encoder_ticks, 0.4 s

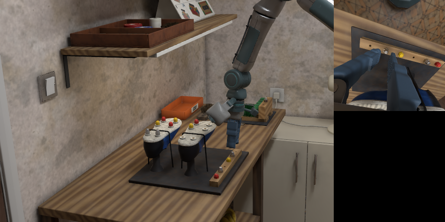R joints 22 46 110 13 20 -20, 528 -179 904, 10 4 -99, 24 97 7, 23. Torso joints 303. Camera 476 1542 1557, 16 -94 -29, -99 -15 -5
2297,2575,3301,2197,2272,1818,23,303

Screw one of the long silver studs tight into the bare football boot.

2296,2592,3290,2201,2266,1817,23,303
